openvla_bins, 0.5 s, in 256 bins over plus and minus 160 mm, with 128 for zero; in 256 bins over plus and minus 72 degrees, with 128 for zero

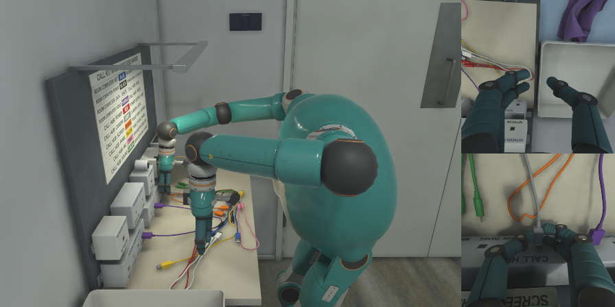R -246 139 1347, -6 94 33, 5 34 -94, 10, tips 0 -13 144, 12 15 146, -12 14 146. L -66 207 820, -3 93 37, -2 37 -93, 27, tips 0 23 146, 12 -21 147, -12 -21 147. Base. Camera 682, -1 -93 -38

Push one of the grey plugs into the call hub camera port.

118 128 128 128 128 128 0 128 128 128 128 128 128 128 128 128 128 128 128 128 128 128 55 128 128 128 128 128 128 128 128 128 128 128 128
